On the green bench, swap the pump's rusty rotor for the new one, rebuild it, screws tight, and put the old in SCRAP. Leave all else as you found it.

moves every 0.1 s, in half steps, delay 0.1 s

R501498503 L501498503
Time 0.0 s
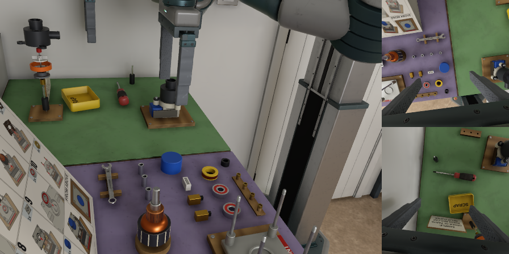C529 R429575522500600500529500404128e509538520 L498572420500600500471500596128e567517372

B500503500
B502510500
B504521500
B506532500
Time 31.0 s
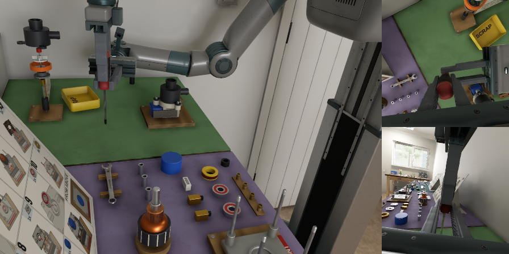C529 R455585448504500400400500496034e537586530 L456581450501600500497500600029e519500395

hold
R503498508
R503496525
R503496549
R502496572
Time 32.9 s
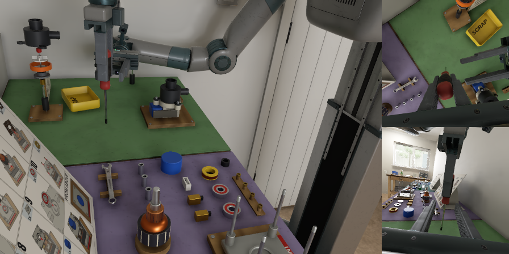C529 R455585464504500400400500496050e538586540 L457580451500600500516500599029e519500394

L559478531500662500500e504484486
Re495498496 L567476537500664500500e502486490
L573472544500666500500e501484492
L578472546500666500500e499486497
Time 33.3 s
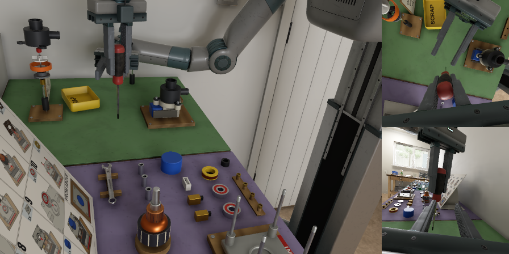C529 R456585464504500400400500496050e538586540 L464578455500600500585500553029e520497391

L581470549501664498500e500486500
Re494498498 L583470550501664498500e498486504
L585470551501664498500e497484507
L587472552500664500500e495486511
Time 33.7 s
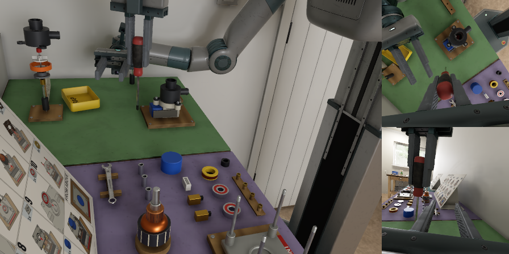C529 R456585464504500400400500496050e538586540 L476573463500600500595500468029e520494390

L587472552500664500500e496488514
L587472552500664500500e495484522
L582478547500664500500
L575482542500666500500
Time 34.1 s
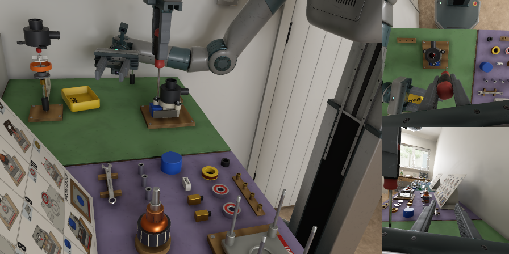C529 R456585464504500400400500496050e538586540 L489569471500600500535500406029e519492392

L563490535501666498500
L554498527501666498500e496502520
L542508520499664497500
L530514512500656500500
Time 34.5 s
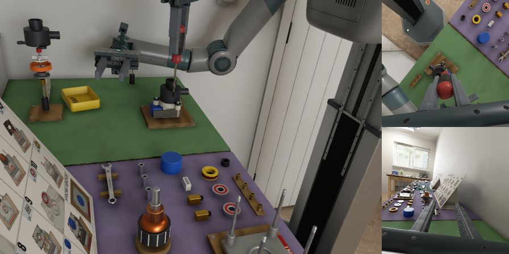C529 R456585464504500400400500496050e538587540 L500568477500600500449500414029e519491395

L519512506500614500500
L511506500500566500500
hold
hold
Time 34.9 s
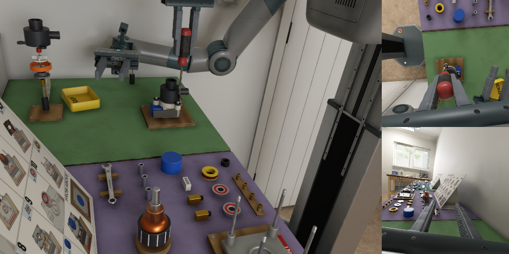C529 R456585464504500400400500496050e538587540 L503570479500600500406500467029e518492396

L503498499
hold
hold
L501504498502502501500
L502512496
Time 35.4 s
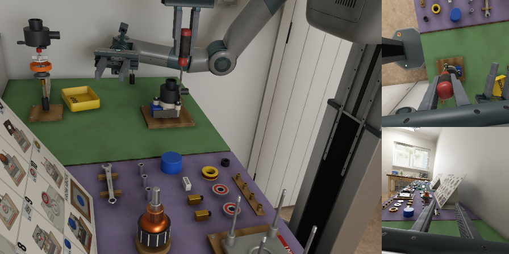C529 R456585464504500400400500496050e538587540 L503570479500600499405500470029e518492396

L502516496
L503518497
L503518499
L503516499500492500500
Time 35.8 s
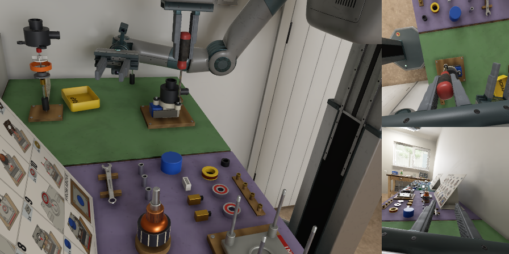C529 R456585464504500400400500496050e538587540 L503572478500600500404500471029e519494396

L502514501502452501500
L500514500502406501500e501512498
L498514499502368501500e501514498
L499514497502350501500e501514498
